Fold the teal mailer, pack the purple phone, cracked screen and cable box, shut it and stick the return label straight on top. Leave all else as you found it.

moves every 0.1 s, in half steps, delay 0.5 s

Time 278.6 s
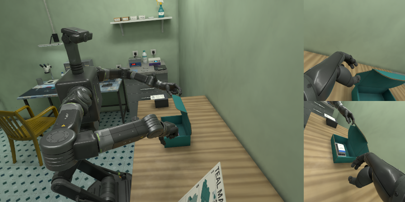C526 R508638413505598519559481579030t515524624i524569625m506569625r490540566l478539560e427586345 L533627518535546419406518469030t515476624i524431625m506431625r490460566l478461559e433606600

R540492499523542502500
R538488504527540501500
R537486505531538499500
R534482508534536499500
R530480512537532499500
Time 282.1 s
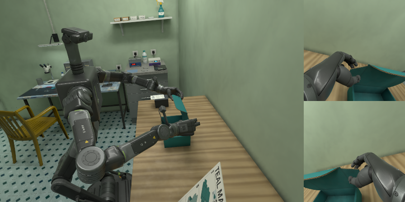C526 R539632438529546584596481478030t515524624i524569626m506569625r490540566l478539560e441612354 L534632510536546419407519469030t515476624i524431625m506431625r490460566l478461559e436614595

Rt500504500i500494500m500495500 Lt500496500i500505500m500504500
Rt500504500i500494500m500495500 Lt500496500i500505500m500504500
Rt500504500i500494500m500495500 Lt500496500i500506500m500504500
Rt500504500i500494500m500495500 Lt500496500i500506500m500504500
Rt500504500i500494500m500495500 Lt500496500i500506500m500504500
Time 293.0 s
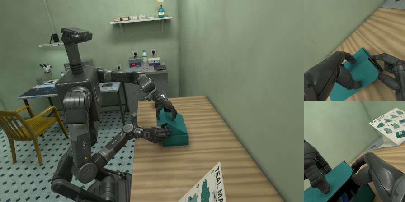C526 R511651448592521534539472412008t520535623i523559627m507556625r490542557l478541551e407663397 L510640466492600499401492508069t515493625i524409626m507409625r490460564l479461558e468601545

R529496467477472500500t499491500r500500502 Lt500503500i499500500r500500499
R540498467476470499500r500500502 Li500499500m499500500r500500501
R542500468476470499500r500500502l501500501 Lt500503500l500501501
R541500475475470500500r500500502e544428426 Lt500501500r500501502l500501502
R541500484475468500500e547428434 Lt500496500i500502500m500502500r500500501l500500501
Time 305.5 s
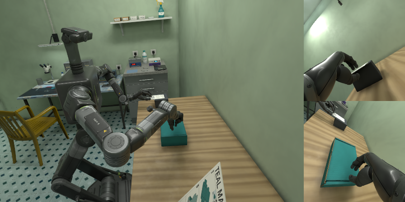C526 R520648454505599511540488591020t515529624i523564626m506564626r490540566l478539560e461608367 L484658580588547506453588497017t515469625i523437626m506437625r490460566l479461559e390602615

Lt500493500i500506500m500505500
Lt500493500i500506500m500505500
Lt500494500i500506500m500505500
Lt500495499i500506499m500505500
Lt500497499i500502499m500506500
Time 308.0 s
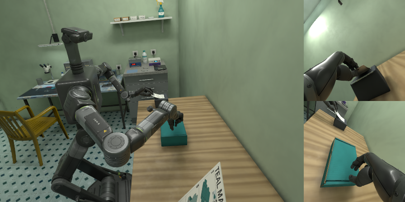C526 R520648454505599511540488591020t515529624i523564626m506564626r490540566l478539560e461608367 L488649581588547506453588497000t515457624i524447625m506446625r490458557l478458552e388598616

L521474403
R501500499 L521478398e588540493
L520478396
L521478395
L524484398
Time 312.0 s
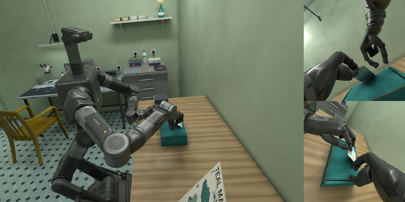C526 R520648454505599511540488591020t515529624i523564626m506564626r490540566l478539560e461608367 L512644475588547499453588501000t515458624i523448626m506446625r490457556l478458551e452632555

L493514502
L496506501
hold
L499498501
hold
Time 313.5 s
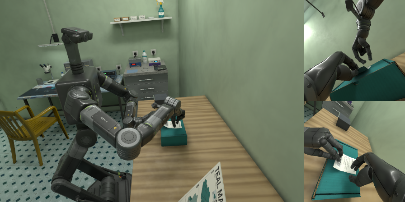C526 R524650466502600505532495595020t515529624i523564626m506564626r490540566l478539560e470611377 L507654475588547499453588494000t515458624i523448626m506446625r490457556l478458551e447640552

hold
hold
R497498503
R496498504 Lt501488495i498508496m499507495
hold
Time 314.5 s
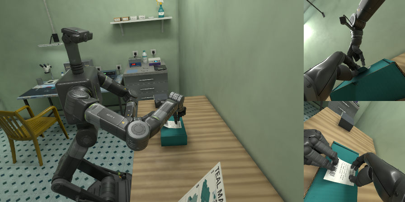C526 R527652475500600500526500597020t515529624i523564626m506565626r490540566l478539560e477612390 L507654475588547499453588493000t514458624i523448625m506446625r490457556l478458551e447640552

R499514501
R496520501
R496518501
R497518503
R499518501 Lt501491497i499506498m500506497
R497518500 Lt500497499i500502499m500502499
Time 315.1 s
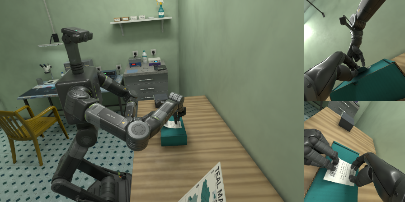C526 R527653475500600500526500597020t515529624i523564626m506565626r490540566l478539560e477612390 L507654475588547499453588493000t514458624i523448625m506446624r490457556l478458551e447640552

Ri500502500 L499496501t500501500i499500500m500499500
Rt500501500 Lt500501500i500499500m500498500
L500494500t500499500i500501500m500499500
Ri501502500 L501494501t500500499i500499500m500499500
L501492501t500502499i500498499m500498500
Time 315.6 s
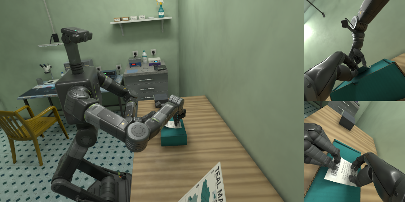C526 R527656476501600501526499597020t515529624i523563625m506564625r490540566l478539560e477614390 L507654475588547500453588493000t514458624i523448626m506446624r490457556l478458551e447640552

Rm501502501 Lt501510500i500489500m500492501r500502502l500501502
L499492501t501505500i500495500m500497501r500502504l501502503e506492500
L499492501t502510500i500493500m500493501l501502503
Rt500504499i499499500m500499500r500500499 L499492501i500498500m500496500r500502504l501502503
Rt500509498i499497499m499497499r500500497l501500498 L499494501t502511499i500492500m501491500r500501505l501502503
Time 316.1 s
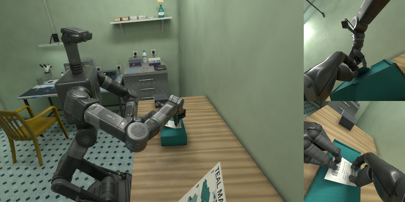C526 R527656476501600500526499597020t515529624i524564625m506564625r490540566l478539560e477614390 L507653475588547500453588493000t514460624i523447626m506444624r490457556l478458551e447640552

Rt501515496i499494498m499494498 L499492501t502506499i500497500m501497500l500500502
Rr500500497l501500497 L497492500t502509499i500493500m500493500r500499503l500500502
Rr500500497 L497492500m500497500r500500502
Rt500503500i500500501m500500501r500500497l501500497 L499492501t501508500i500493500m500495500r500500502l500500502
Rt499496502i500502502m500503502r500500497 L497492500t500505500
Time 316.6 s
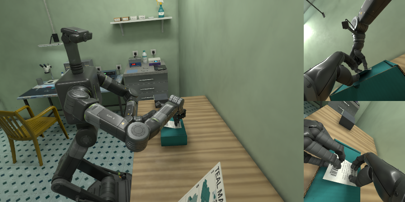C526 R527656476501600500526500597020t516529624i524565625m507564625r490540566l478539560e477613390 L508652475588547500453588493021t514473624i523438625m506436625r490460561l479461555e448638552

Rt499493502i500504502m500505502r500500497l500500498 L497494500
Rt499492502r500501498l500501498 Lt499500500l500500501
Rt499492502i501505502m501505502l500501499 Lt499499500
Rt499492502i501505502m501505502r500501501l500501500 L496498501t499496501
Ri501505502l500500502 L492498503t499495501
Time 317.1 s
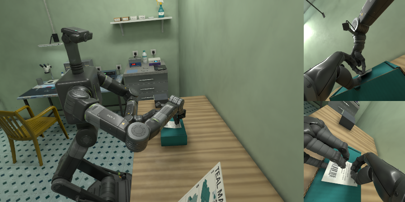C526 R527657476501600501526499597000t517543621i523557622m506556622r490540561l479539555e477614390 L508651475588547500453588493041t516484623i523428625m506428625r490460565l479461558e449638552

Rt499493502r500500503 L483498503
Rt499493502i501505502l500499503 L479500502
Rm500504502r500500503 L479500502t500499500
hold
Rt499493502i501506502l500500501 L494500503
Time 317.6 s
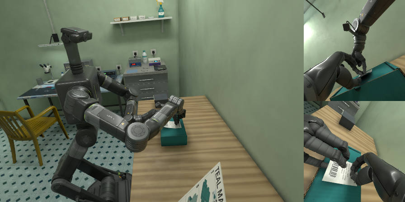C526 R527657476501600501526499597005t516538622i523558623m506559623r490541559l479540554e477614390 L508650475588547499453588493041t515483624i523427625m506427625r490460566l478461559e449638552

L499500501
Rr500500501
Rl501500501
hold
hold
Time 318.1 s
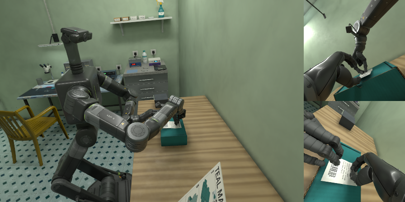C526 R527656476501600501526499597007t516537622i523558624m506560623r490541563l478539557e477614390 L504650475588547499453588493038t515480624i523427625m506427625r490460566l478461559e447639553

L503500503
hold
hold
hold
L488492516
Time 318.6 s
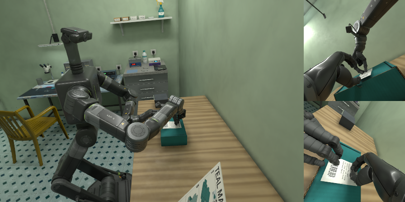C526 R527656476501600501526499597008t516537622i523558624m506560623r491541564l479540558e477614390 L503650475588547500453588493038t515480624i523427625m506427625r490460566l478461559e447639553

L476484533e479512536
L475476557502506507500e474498570
L481472580504512515500e476474599
L489470595506514520500e478448618
R497510500 L489472598506514520500e469436621
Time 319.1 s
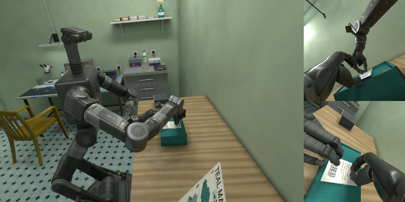C526 R527656476501600501526499597008t516537622i523558624m506560623r491541564l479540558e477614390 L504650475588547499453588493038t515480624i523427625m506427625r490460566l478461559e447639553

R493494499 L490470596505516521500e460426619
R484478499 L490470596505516521500e448418617
R463480501 L489470598505514521500e437410611
R446494501t500498500m500501500r500500502l500500501 L487470591505514518500e429410596
R455516498 L488480558503510511500
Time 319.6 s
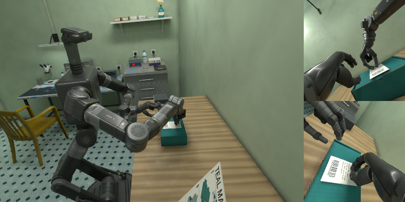C526 R527656476501600501526499597009t516536622i523559624m506561624r491541564l479540558e477614390 L499645493583556495444583500038t515480624i523427625m506427625r490460566l478461559e442635572

R477524498 L495492523
R497518497 L499498501501500501500
R499508499
R487494499t500500501 L501500499
R473482499i500501500m500501501
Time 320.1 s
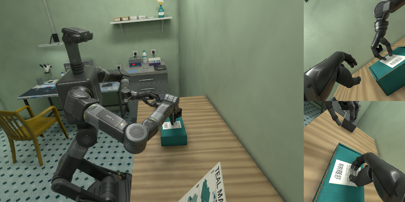C526 R519655476500600500526500597019t515530624i524564625m506564625r491541565l479539559e475613387 L496638516571570488431572511038t515480624i523427625m506427625r490460566l478461559e429614600

R456484499i500501500
R449498498
R463516498
R484522499
R499518499
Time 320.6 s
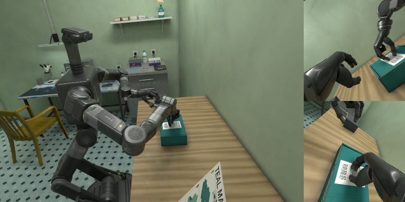C526 R517656476500600500526500597020t515529624i524564625m506564625r491541566l479540559e474614385 L496638517570571488430571512038t515480624i523427625m506427625r490460566l478461559e426611603

hold
hold
hold
hold
Rt500501499
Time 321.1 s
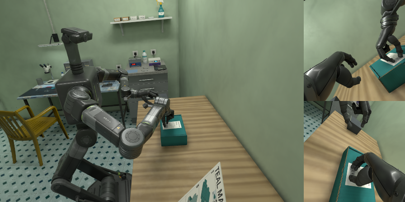C526 R509656476501600500526499597020t515529625i524565625m506564625r491541566l479540559e472615382 L495638517570571488431571512038t515480624i523427625m506427625r490460566l478461559e426611603

L501498499
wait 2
L503500500
Rt500502500
hold
R500492497 Lt500506500i500494500m500494500
R499456496 Lt500511500i500489500m500488500
R496430485503504500500t500494500i500507500m500507500 Lt500515500i500485500m500485500
R488428463506508497500t500487500i500512500m500512499e478500471
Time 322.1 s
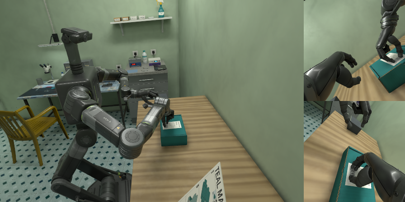C526 R509657476501600500526499597021t515528624i524564625m506564625r491541566l479540559e472615382 L496638517570571488431571512038t515480624i523427625m506427625r490460566l478461559e426612603

R481444439508512497500t500483500i500516500m500516500e450538460
R476460418511514494500t500485500i500514500m500514500e428550447
R474468408513516496500i500508500m500508500e418530432 L497498497
R476472407513518496500e415502424
R476470407513518496500
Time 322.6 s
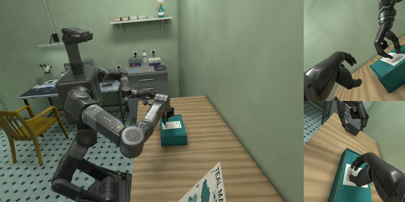C526 R509650475500600501526499596022t515529624i524566625m506566626r491541566l479540559e472612381 L496638517570571488430571512058t515489625i523416625m506416625r490460566l478461559e426612603

R474472408511518494500
R475472411511518494500
R475474420513516496500
R479476432511512497500
R489484459506508497500
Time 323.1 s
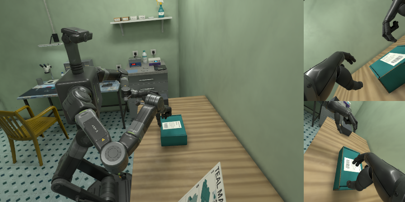C526 R504639456505599510538489592059t515510624i524584625m506584625r491541566l479540559e455619366 L496638517570571488430571512070t515495624i523411625m507411625r490460566l478461559e426611603

R497492486
hold
hold
hold
hold
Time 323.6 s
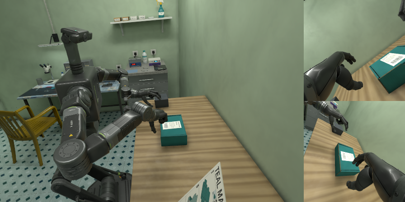C526 R498633435512597520550477583060t515509624i524584625m506584625r491541566l479540559e431595347 L496638517570571488431571512070t515496624i523410625m507411625r490460566l478461559e426611603

hold
R500500500 L497498503
hold
hold
R501498501
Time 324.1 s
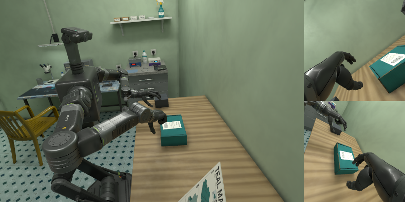C526 R498632433513597520551476583060t515509624i524584625m506584625r491541566l479540559e428588345 L496638517570571488430571512070t515496624i523410625m507411625r490460566l478461559e426611603

hold
hold
hold
hold
hold
hold
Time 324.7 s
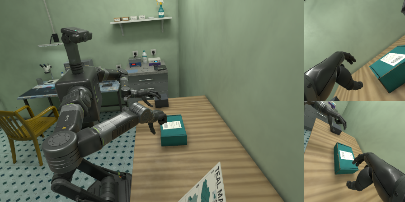C526 R498632432513597520551476583060t515509624i524584625m506584625r491541566l479540559e428588345 L495638517570571488431571512070t515496624i523410625m507411625r490460566l478461559e426611603

hold
hold
hold
hold
hold
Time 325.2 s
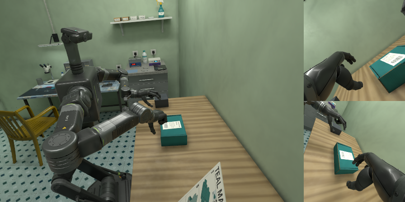C526 R498632432513597520551476583060t515509624i524584625m506584625r491541566l479540559e428589345 L495638517570571488431571512070t515496624i523410625m507411625r490460566l478461559e426611603

hold
hold
hold
hold
hold
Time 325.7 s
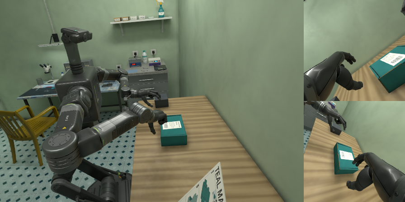C526 R498632432513597520551476583060t515509624i524584625m506584625r491541566l479540559e428589345 L495638517570571488431571512070t515496624i523410625m507411625r490460566l478461559e426611603

done
